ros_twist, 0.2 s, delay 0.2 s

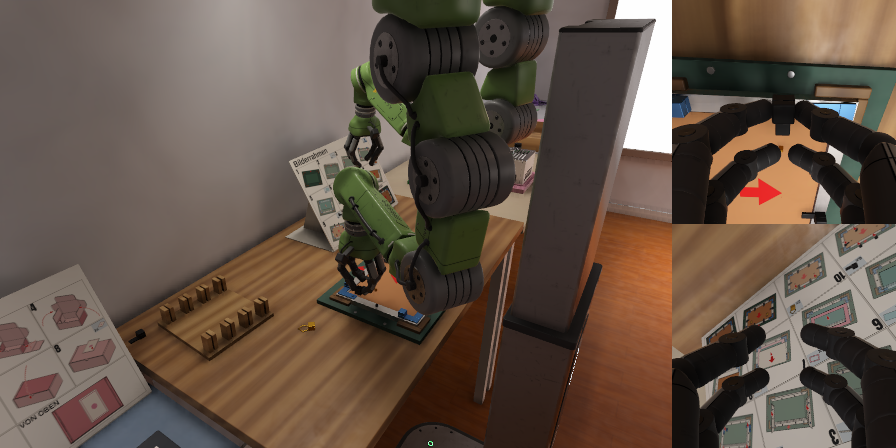R 517 -334 235, 12 -11 -99, 58 81 -1, 24, tips 18 -20 147, 18 20 147, -18 20 146, -18 -20 146. L 275 50 84, 1 -11 -99, 100 4 1, 13, tips 18 14 147, 18 -15 146, -18 -10 146, -18 11 146. Base. Camera -195 778 668, 54 -72 -44, -81 -58 -3

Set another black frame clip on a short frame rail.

right_twist: {linear: {x: 0.002, y: 0.001, z: -0.001}, angular: {x: 0.00, y: 0.00, z: 0.00}}
right_gripper: {position: 0.024}
right_thumb: {thumb_x: 0.000, thumb_y: 0.000, thumb_z: 0.000}
right_index: {index_x: 0.000, index_y: 0.000, index_z: 0.000}
right_middle: {middle_x: 0.000, middle_y: 0.000, middle_z: 0.000}
right_ring: {ring_x: 0.000, ring_y: 0.000, ring_z: 0.000}
left_twist: {linear: {x: -0.029, y: -0.021, z: -0.027}, angular: {x: 0.01, y: 0.01, z: -0.03}}
left_gripper: {position: 0.000}
left_thumb: {thumb_x: 0.000, thumb_y: 0.000, thumb_z: 0.000}
left_index: {index_x: 0.000, index_y: 0.000, index_z: 0.000}
left_middle: {middle_x: 0.000, middle_y: 0.000, middle_z: 0.000}
left_ring: {ring_x: 0.000, ring_y: 0.000, ring_z: 0.000}
cmd_vel: {linear: {x: 0.000, y: 0.000}, angular: {z: 0.00}}
